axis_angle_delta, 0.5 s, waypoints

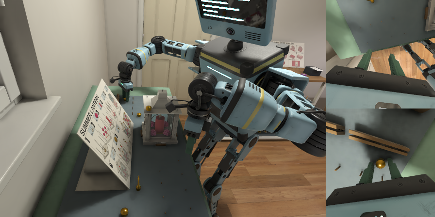R 457 -453 891, 1 0 -100, 14 -99 0, 38. L 483 280 1092, 0 0 -100, -76 -65 0, 47. Base. Camera 827 648 1514, -45 -73 -51, -88 47 8

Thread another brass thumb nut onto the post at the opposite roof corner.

right position: 0.0 0.0 0.0; gripper: 1.2
left position: 0.0 0.0 0.0
